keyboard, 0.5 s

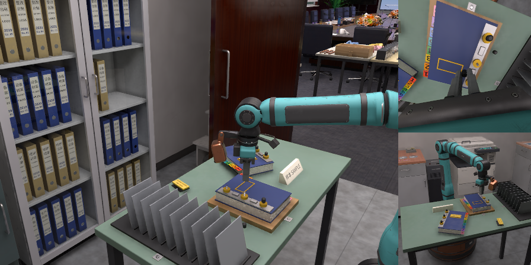R 159 572 1016, 0 100 0, -12 1 -99, 13. Base. Camera 695, 0 38 93, 100 0 0

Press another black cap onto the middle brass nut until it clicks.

> a3 f14 s14 x13
